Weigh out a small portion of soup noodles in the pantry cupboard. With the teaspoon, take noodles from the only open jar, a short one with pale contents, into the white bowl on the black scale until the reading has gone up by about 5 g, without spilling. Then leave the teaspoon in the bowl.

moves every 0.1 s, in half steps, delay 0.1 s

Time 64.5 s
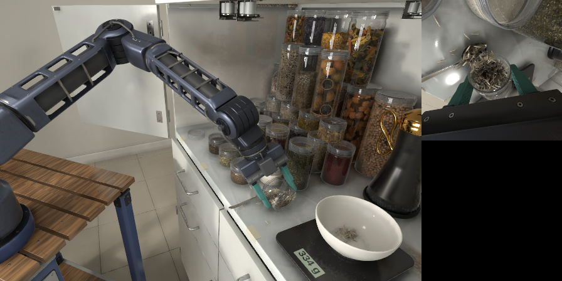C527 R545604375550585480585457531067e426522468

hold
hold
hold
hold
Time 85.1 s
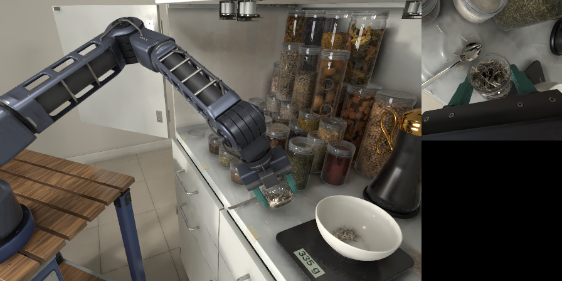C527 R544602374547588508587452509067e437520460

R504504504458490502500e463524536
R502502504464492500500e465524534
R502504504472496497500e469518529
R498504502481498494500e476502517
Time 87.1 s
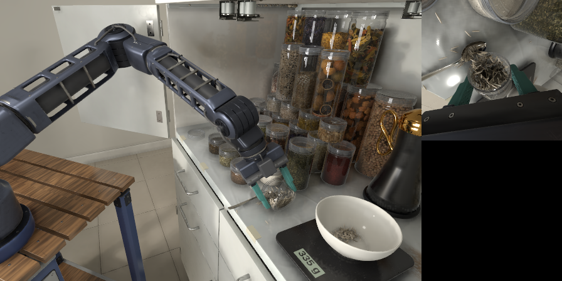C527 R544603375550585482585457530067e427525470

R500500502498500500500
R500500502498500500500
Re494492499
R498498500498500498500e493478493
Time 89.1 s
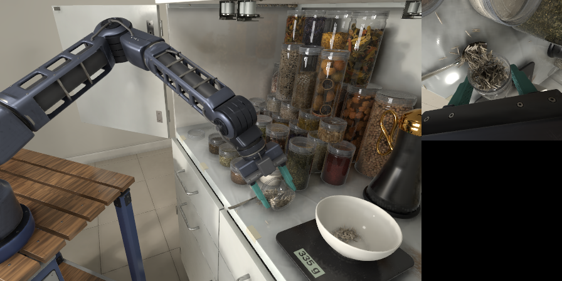C527 R544603375550584480585457531067e425520468

hold
hold
hold
R500500500504500502500
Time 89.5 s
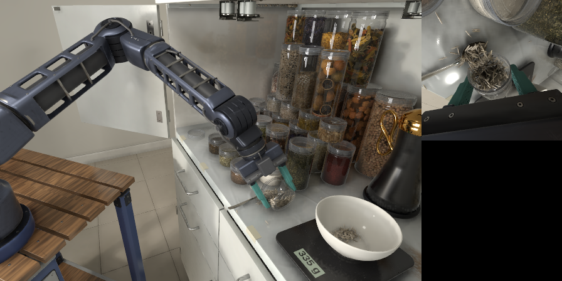C527 R544603375550584480585457531067e425520468

R500500500508500503500
R500500498513500505500
R500500498515500507500
R502498498519502506500
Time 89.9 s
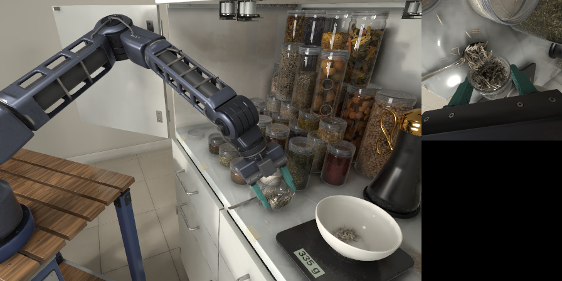C527 R544603375549586484586457529067e427518466

R500498500525502508500
R500498500529502507500
R498498498535504507500
R498496500541506506500
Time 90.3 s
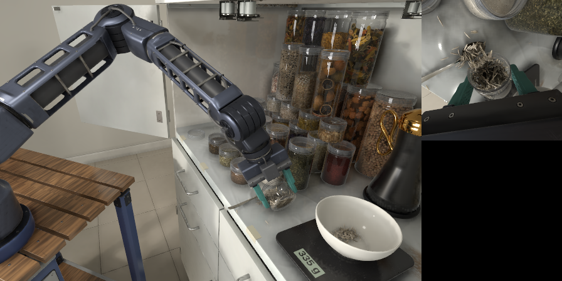C527 R544603375544590498588457520067e432509457

R496494500543508504500
R496494500542510500500
R494494501542514498500
R494494499540518496500
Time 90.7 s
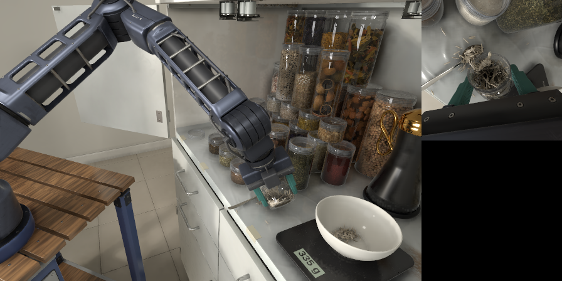C527 R544602375544589516589455506067e437502449

R494494499540518494500
R494494501540520494500
R494494501540520494500
R496494500540520494500
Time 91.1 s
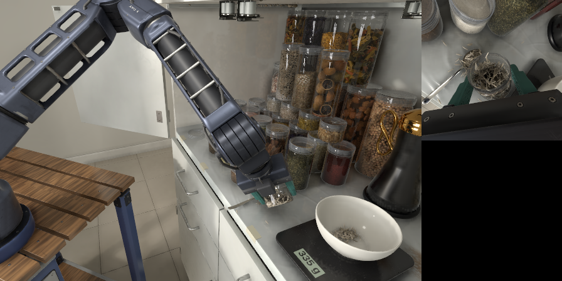C527 R542601375550580533587454482067e440493437

R498496498538522494500
R499498494536524496500
R501500492534526501500
R503504490534528503500
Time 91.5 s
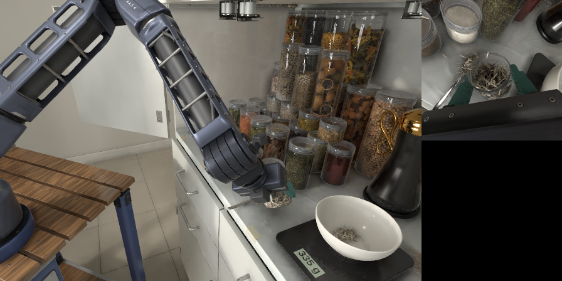C527 R542601374556572541582457463067e442490431

R505504487532528503500
R507506487532530503500
R507506489533530505500e519510490
R507506489533530505500e519524506
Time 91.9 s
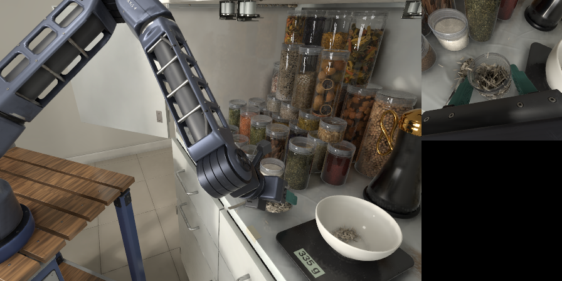C527 R543602372562564544575468441067e446488425

R507504491533530505500e517522506
R507502489532530503500e514510495
R509502491532530503500e514514499
R509504493532528503500e513524511
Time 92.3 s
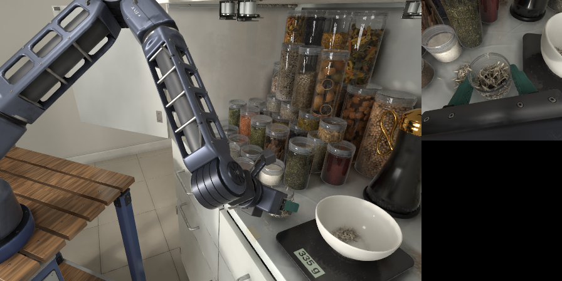C527 R544603370569557545563484424067e448491425

R508510495528526503500e514526515
R506512495524522502500e514532519
R504514496516514502500e513536525
R502512498508508501500e511538527
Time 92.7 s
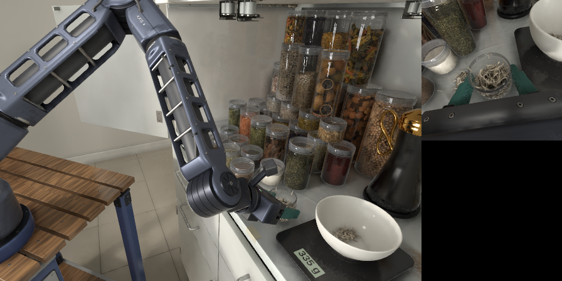C527 R546604369574551543551498414067e451495427

Re506526519
R500504500500500500512
hold
hold
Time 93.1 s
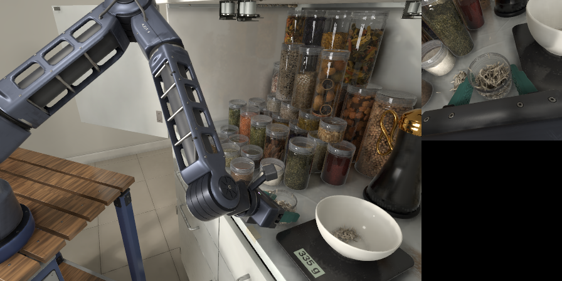C527 R546606369575551543549500413067e452500431

hold
hold
hold
hold
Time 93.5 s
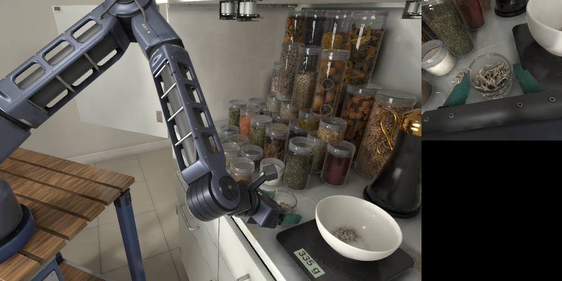C527 R546606369575551543550500413079e452500431

hold
R489492495
R475480487
R449460471
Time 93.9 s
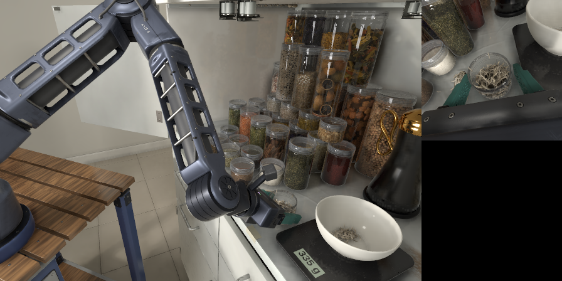C527 R545605369575551543550500413079e452500431

R430450467500502500477
R423464490498506502500
R428488527498508504460
R442514562496512504460
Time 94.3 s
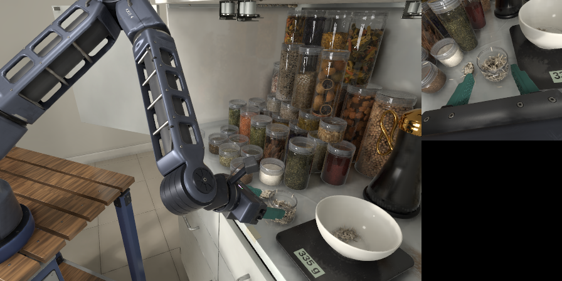C527 R532598366575552540547500412049e444491431

R454532579496514504473
R469544570496512504500
R481546546498508504500
R490538521
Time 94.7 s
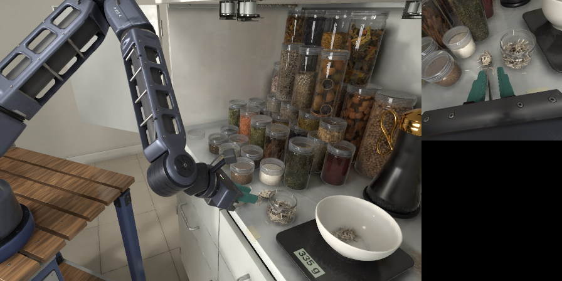C527 R526604377577554535541500409022e435491440

R497526508
hold
hold
hold
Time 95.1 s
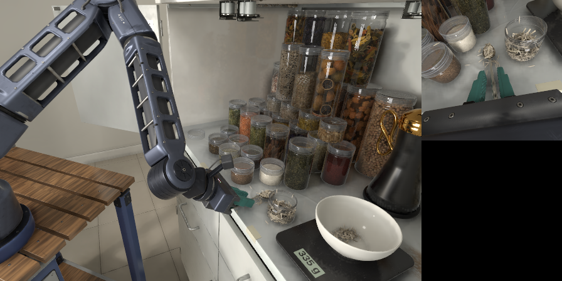C527 R525608379577555534540500409022e436494443

R500500500
hold
hold
R500500500500500500478
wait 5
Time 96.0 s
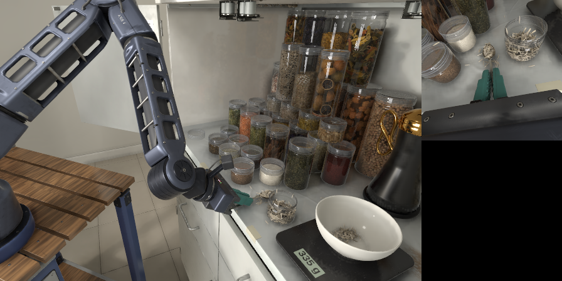C527 R525608379577555534540500409006e436494443

R500494498
R502484498500500498500
R502466496502500496500
R503446494
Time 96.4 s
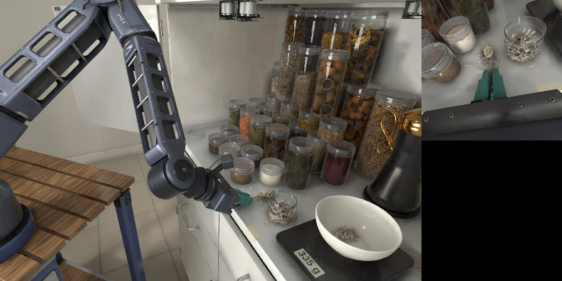C527 R526607379577555534540500409006e435494442

R505430489504500496500
R507420485503500494500
R512418477
R520420464502500496500
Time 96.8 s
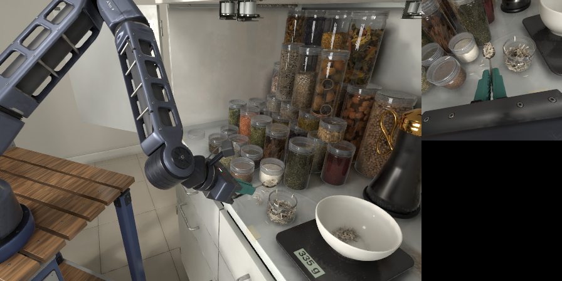C527 R526597377578552535540500409006e430486439

R533432448
R544448435500500500500
R551466424498500502500
R554478418498500504500
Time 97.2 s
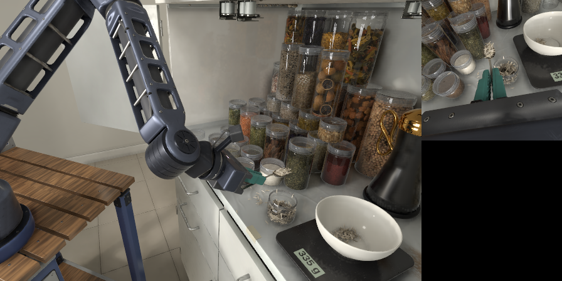C527 R532584368579551535541500409006e431479430

R556484416497500506500
R558486416497502506500
R558488416497502506500e562524458
R558488416497502506500e564528455
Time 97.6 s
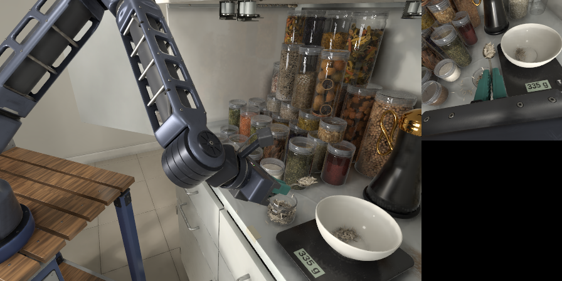C527 R542581353577554534540500409006e442482421

R554490422491500509500
R550496435479496512500
R544502453470494517500
R537506470464494520500
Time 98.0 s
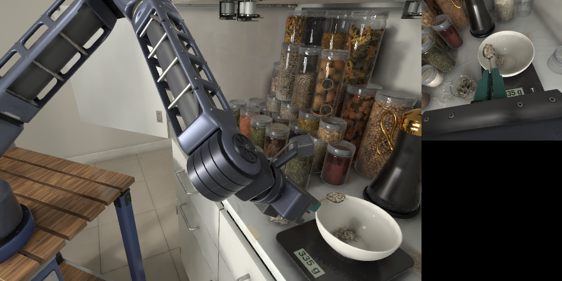C527 R551580342574559531541497409006e449486417

R530510483460494522500
R525510491458494522500
R524512496458494520500
R524512498460492518500
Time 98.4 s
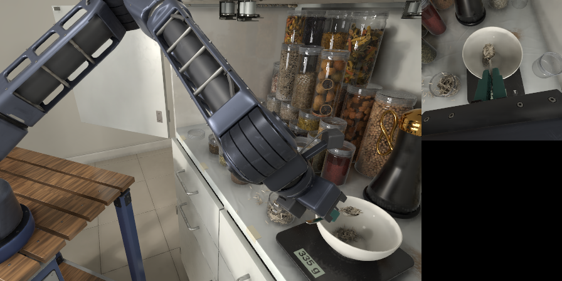C527 R556581338564574519546482413006e452493423

R520512498459490514500
R516510498459486508500
R510506499460482502500e499550548
R506504499462478498500
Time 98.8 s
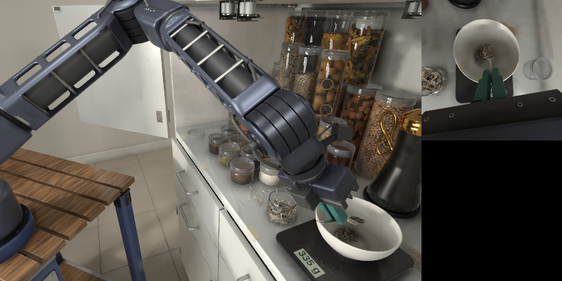C527 R560584337557582501554464424006e453504433

R504504500461476496500
R502504498461476494500
R502506500461476494500
R504504500461476492500
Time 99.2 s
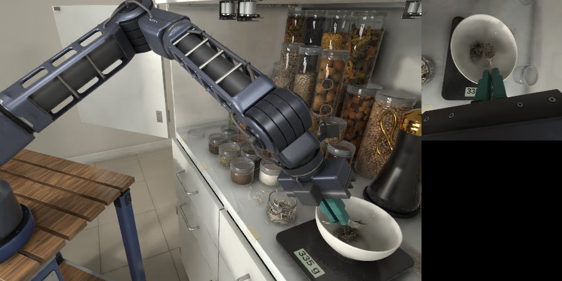C527 R561584337559581492562449440006e452509439

R504504500461476494500
R502504500461476494500
R502504500461478494500
R502504502463478494500e494556541
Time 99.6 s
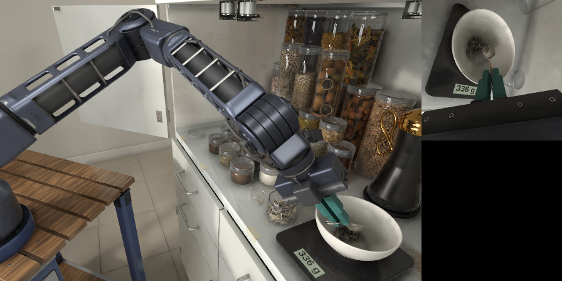C527 R561585337564575483567435463006e451515445

R502504500467480495500
R502502502476484496500
R500500502486490497500
R500500500
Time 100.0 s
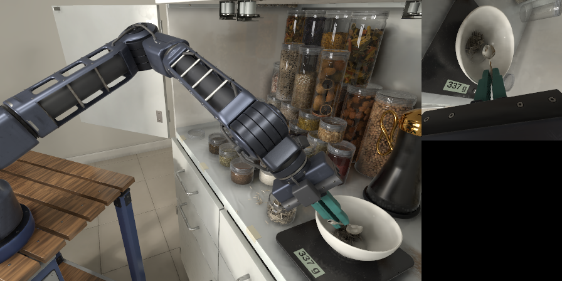C527 R562586337569569476568428487006e450525452

R500500498498500498500
hold
hold
hold
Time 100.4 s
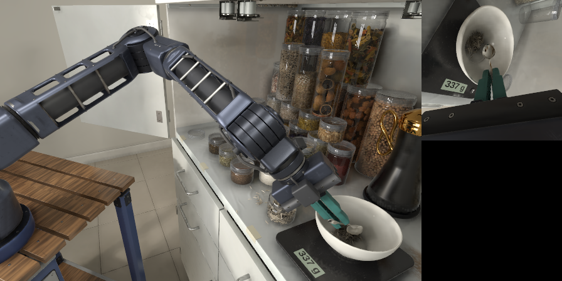C527 R562586337570567475567427489006e450526453

R496494500504502500500
R494486501510504499500
R488472501518510498500
R482460502526516499500
